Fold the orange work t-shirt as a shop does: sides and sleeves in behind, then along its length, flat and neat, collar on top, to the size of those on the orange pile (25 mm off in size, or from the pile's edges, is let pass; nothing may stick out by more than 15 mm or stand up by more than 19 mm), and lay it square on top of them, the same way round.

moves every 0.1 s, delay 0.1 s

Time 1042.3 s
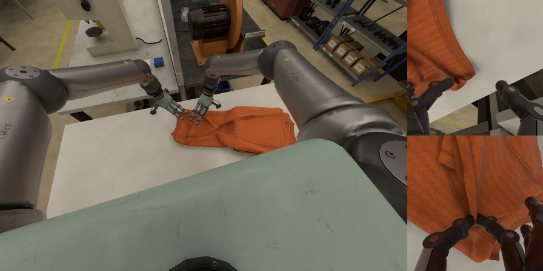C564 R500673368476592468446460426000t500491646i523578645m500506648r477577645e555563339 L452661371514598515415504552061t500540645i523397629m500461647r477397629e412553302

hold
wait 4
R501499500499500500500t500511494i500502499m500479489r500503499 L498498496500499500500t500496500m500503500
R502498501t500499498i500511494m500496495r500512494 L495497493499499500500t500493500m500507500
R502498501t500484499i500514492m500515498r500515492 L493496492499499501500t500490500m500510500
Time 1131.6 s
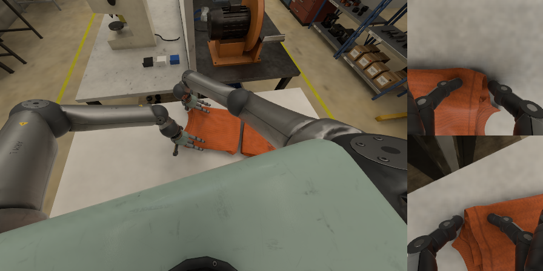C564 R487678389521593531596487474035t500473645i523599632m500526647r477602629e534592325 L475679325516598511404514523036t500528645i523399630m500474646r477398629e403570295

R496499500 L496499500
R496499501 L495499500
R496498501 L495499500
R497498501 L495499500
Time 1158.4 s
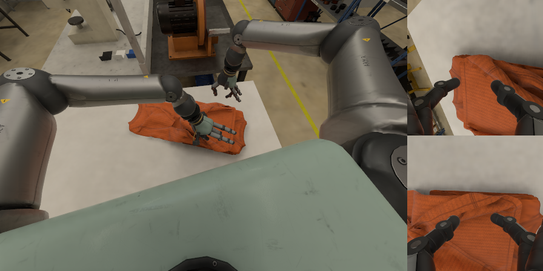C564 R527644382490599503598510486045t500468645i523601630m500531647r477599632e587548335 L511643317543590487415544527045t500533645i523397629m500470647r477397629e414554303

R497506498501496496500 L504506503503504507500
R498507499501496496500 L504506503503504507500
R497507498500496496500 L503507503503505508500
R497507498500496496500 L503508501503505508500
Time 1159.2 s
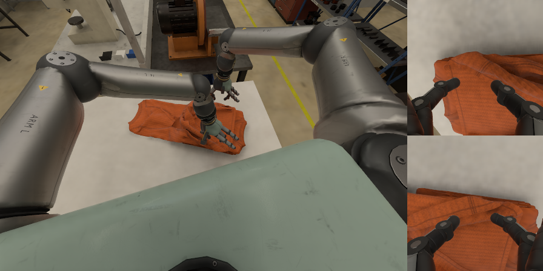C564 R525650382501600504600499497045t500468645i523601630m500531647r477599632e579550338 L514650319521597490412523541045t500533645i523397629m500470647r477397629e433550307

R497509499501496495500 L504509498503506506500
R497509499501497496500 L503510498504505506500
R498510498501498497500 L503511498504505506500
R499511498501498498500 L502512497503505505500
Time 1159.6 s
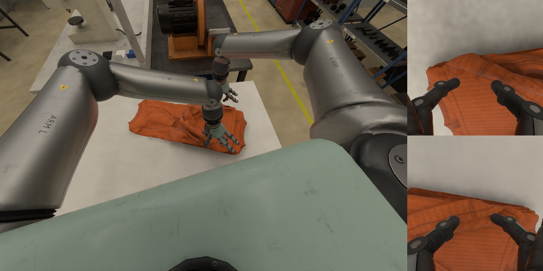C564 R524655383507600505600493503045t500468645i523601630m500531647r477599632e573551339 L516654319511599494414513549045t500533645i523397629m500470647r477397629e442550308

R499511498 L501513498502503504500
R500511499 L500514499502502503500
R499510499 L500515499
R499509498 L499515498e505507499
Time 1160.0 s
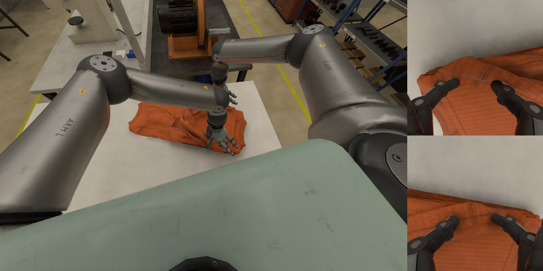C564 R524661382508600505600492504045t500468645i523601630m500531647r477599632e571555339 L516662319505600496416507554045t500533645i523397629m500470647r477397629e450553307

R499505499 L499509498
hold
hold
hold
hold
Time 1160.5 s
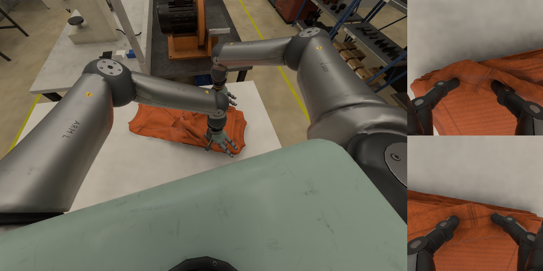C564 R524662382508600505600492504045t500468645i523601630m500531647r477599632e570556339 L516664319506600497416506554045t500533645i523397629m500470647r477397629e451554307

R500500498500500502500t500502500m500498500r500504497 L499500499501500502500t500498500m500502500
R500501497500500503500t500505500m500495500 L500500499502500503500t500495500m500505500e507505499
R500500497500500503500 L500500499502500502500e503506499
Rt500505500m500495500 L500500499501500501500t500495500m500505500
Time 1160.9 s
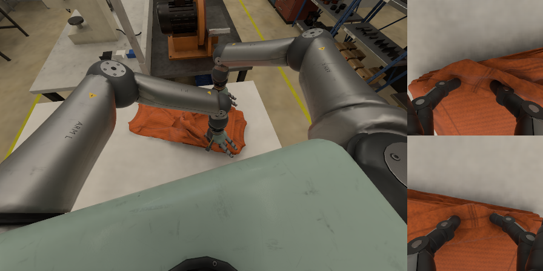C564 R524663382505600505600495504040t500470645i523601630m500528647r477602630e572556339 L516664319503600498416503554040t500530645i523397629m500472647r477397629e452554307

R499499499500500500500t500505500m500495500 Lt500495500m500505500
Rt500505500m500495500 L499499498t500495500m500505500
Rt500505500m500495500 Lt500495500m500505500
Rt500505500m500495500 Lt500495500m500505500
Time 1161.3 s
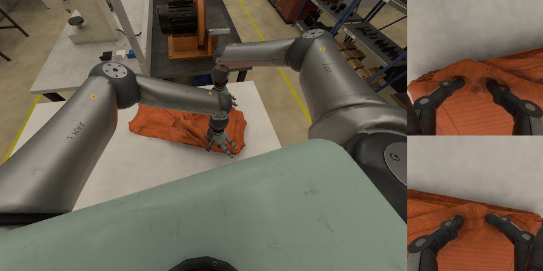C564 R524663382504600505600495504029t500475645i523601630m500522647r477603629e573556339 L516665319502600499416503554030t500525645i523397629m500478647r477397629e453555307

Rt500505500m500495500 Lt500495500m500505500
Rt500505500m500495500 Lt500495500m500505500
Rt500505500m500495500 Lt500495500m500505500
Rt500505500m500495500 Lt500495500m500505500
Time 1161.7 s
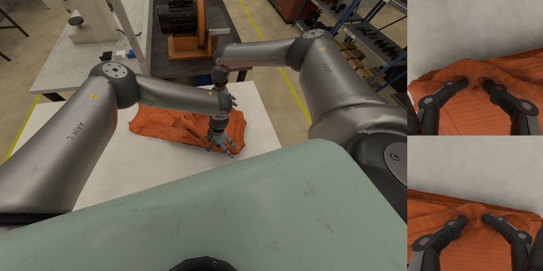C564 R524663382504600505600495504019t500480645i523601630m500517647r477603629e573556339 L516665319502600499416502554019t500520645i523397629m500483647r477397629e453555307

Rt500505500m500495500 Lt500495500m500505500
Rt500505500m500495500 Lt500495500m500505500
Rt500505500m500495500 Lt500495500m500505500
Rt500505500m500495500 Lt500495500m500506500
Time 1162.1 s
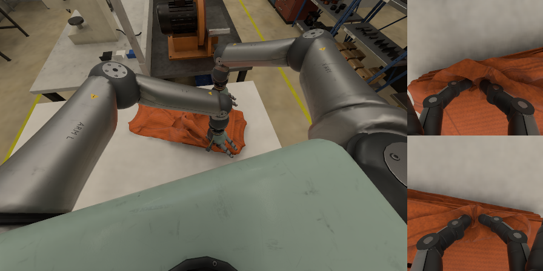C564 R524663382504600505600495504007t500486645i523601630m500511647r477603629e573556339 L516665319502600499416503554008t500515645i523397629m500489647r477397629e453555307

Rt500505500m500494500 Lt500495500m500506500
Rt500505500m500494500 Lt500495500m500506500
Rt500506500m500494500 Lt500494500m500506500
Rt500506499m500492499 Lt500494499m500507499
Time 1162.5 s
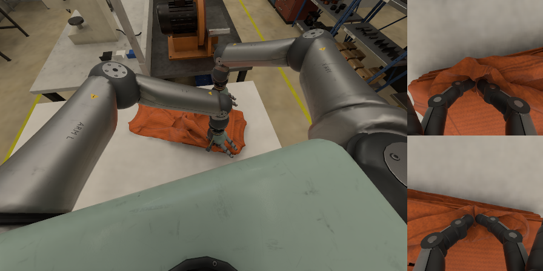C564 R524663382504600505600495504000t500490646i523601630m500508649r477603629e573556339 L516664319502600499416503554001t500511646i523397629m500493649r477397629e453555307

Rt500505499m500495498 Lt500497499m500504498
Rt500508496i500500499m500488494r500498501 Lt500492496i500502501m500512494r500502502
Rt500513494i500497502m500480490r500495504 Lt500487494i500505504m500520490r500506505
Rt500517492i500494505m500475487r500494505 Lt500484492i500506505m500524487
Ri500494505r500494505 Li500506505r500506505
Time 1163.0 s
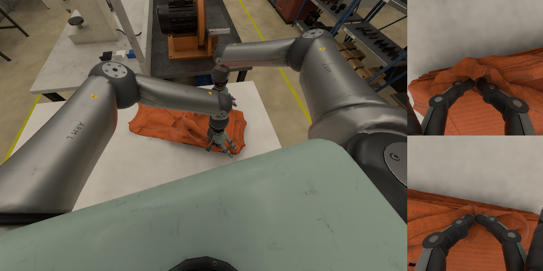C564 R524663382504600505600495504000t500490646i523596635m500507648r477599632e573556339 L516664319502600499416503554000t500511646i523401632m500493648r477402633e453555307

Ri500495503r500494505 Li500506505r500506505
Ri500496502r500493505 Li500507505r500507505
Ri500497502r500493504 L499499499i500507504r500507505
R500496498i500493504r500493504 L499496499499499499500i500507504r500507504
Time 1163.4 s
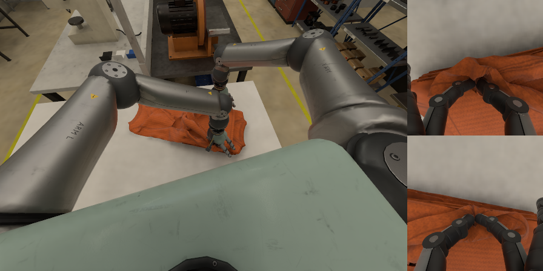C564 R524663382504600505600495504000t500490646i523590639m500507648r477592637e573556339 L516664319502600499416503554000t500511646i523408638m500493648r477408638e453555307

R500492498501501501500r500493504 L500492498497499498500i500507504r500507504
R500489499501501502500i500495503r500493504 L500488498496498497500i500507504r500506504
R501488499501501502500i500496502r500493504 L499486498496497497500i500507504r500507504
R502487499502502502500i500496502r500493503 L498486497496497497500i500507503r500505502
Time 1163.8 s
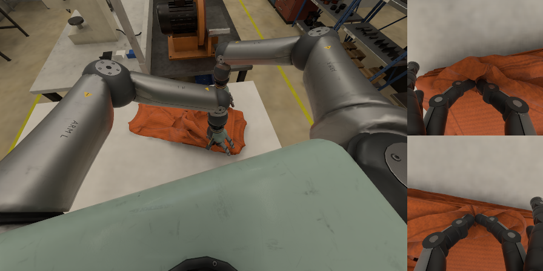C564 R525660382502600506600498503000t500490646i523584643m500507648r477583643e576554338 L516660319506600494414508551000t500510646i523418643m500493648r477416643e449554307

R502487500502502502500i500497501 L499486497495497497500r500502501
R502487500502502502500i500497501 L499487496495496498500r500502500
R502487501503503501500i500497501r500499501 L499487496495495498500r500503501
R503487501503503501500e507492498 L498487495495495498500r500503501
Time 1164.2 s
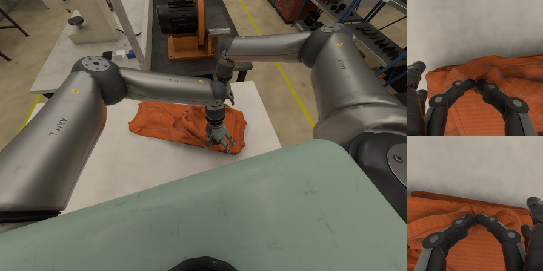C564 R526654383500599510600500499000t500490646i523579644m500507648r477578645e581552337 L516655317510599487412515545000t500510646i523423645m500493648r477421644e445552308

R503488502503503501500 L498487495495496498500
R503489502502503501500 L498489494496496498500
R503490502502503502500 L498490494496496498500
R502491502502503502500 L498491494496496498500
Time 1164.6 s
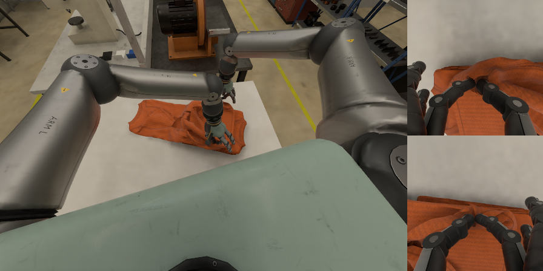C564 R527650384499599513600502495000t500490646i523578645m500507648r477578645e583550336 L516650316514597482410520539000t500510646i523423645m500493648r477422645e442552308

R502492502502502501500 L499493495497497498500
L499496497
R500498499 L499498498
hold
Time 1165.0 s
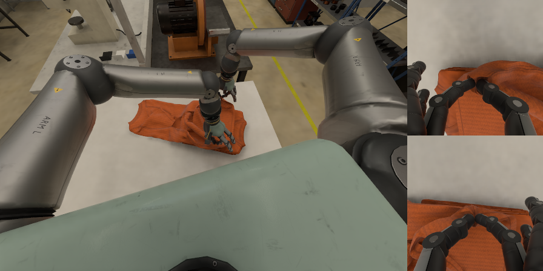C564 R528648385498599515600503493000t500490646i523578645m500507648r477578645e586549336 L516648315516596479409523535000t500510646i523423645m500493648r477422645e439552308

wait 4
R502499501501501500500 L499499496499499500500
R504499504502501500500 L499499493498498499500
R506499506503501500500 L500500492497497499500
R506499507503502501500 L500500491497497499500
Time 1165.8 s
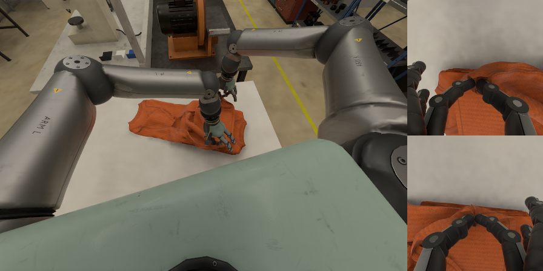C564 R529648387498599517600504492000t500490646i523578645m500507648r477578645e586549335 L516648313517596478409524533000t500510646i523423645m500493648r477422645e438552308

R506500507503502501500 L499500490497497499500
R507500508504502501500 L499500489496497498500
R507501508504502501500 L499500488496497498500
R507501508504502501500 L499501488496497498500
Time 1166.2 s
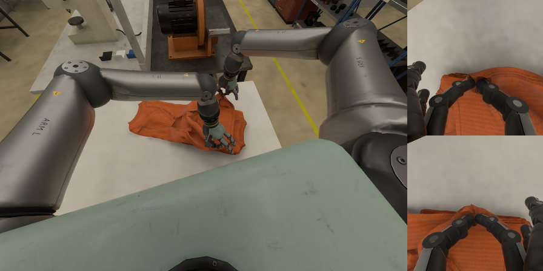C564 R532649390497598521599505490000t500490646i523578645m500507648r477578645e589549334 L516648310520594474408527528000t500510646i523423645m500493648r477422645e435555307

R507501509504502500500 L499501488496496499500
R507501509504502500500 L500501487495496499500
R506502509503502501500 L500502486496497498500
R507503508503502501500 L499503486496497498500
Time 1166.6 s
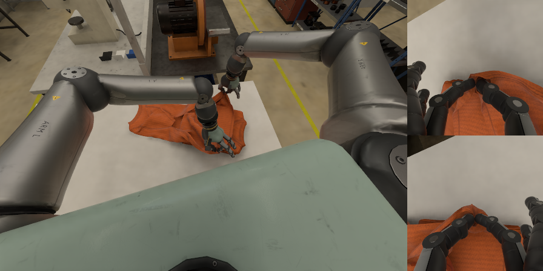C564 R535650395497596527599507487000t500490646i523578645m500507648r477578645e591550333 L516649305523592469407530521000t500510646i523423645m500493648r477422645e433558307

R506504508503502501500 L499504486496497499500
R506505508503502500500 L499505487497497499500
R505506507503502500500 L499507487497497499500e495507498
R504506506503501501500 L499508487497497499500
